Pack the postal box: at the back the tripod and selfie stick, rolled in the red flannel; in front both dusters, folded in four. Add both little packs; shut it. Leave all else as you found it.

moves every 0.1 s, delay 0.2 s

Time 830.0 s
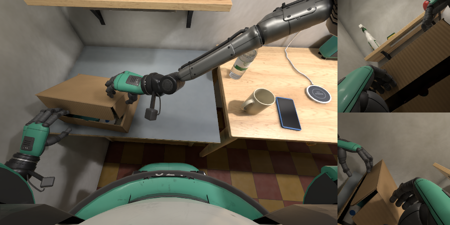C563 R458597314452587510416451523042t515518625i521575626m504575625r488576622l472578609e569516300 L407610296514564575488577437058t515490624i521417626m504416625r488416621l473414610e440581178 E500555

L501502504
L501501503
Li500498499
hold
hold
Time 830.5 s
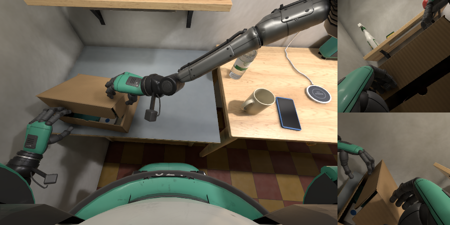C563 R458598313452587510416451523042t515518625i521575626m504575625r488576622l472578609e568517301 L408612298514564575488577437057t515490624i521418626m504416625r488416621l473414610e440582179 E500555

R500501500 L500502500i500498500
R500503499 L500504500
R500504498 L500505500i500498500e498499500
R500504498 L500506500500499500500e495497498
R499504498 L500506500i500498501e494497498
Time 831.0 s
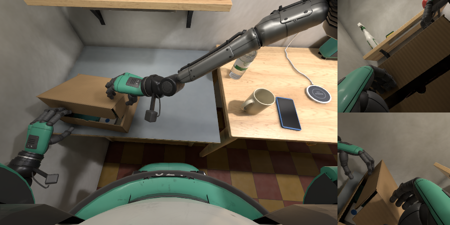C563 R458598313452587510416451523042t515518625i521576626m504575625r488576622l472578609e568517301 L408613298513564575489577437058t515490624i521417625m504417625r488416621l473414610e440582180 E500555

R499504498 L500506500e495498498
R500504498 L500505500e496499499
R500504498 L500505500e499500500
R500504498 L500505500
R500504499i500499499 L500504500
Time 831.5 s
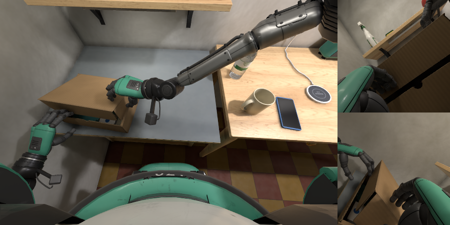C563 R458600312452587510416451524042t515518625i521576626m504575625r488576622l472578609e568518301 L408615297513564576489577437058t515490624i521417626m504416625r488416621l473414610e438581179 E500555

R500504499 L500504500
R499504499 L500504500
R499504499 L500504499
R500504499e505509500 L500503499
R500504499 L500502500i501497499
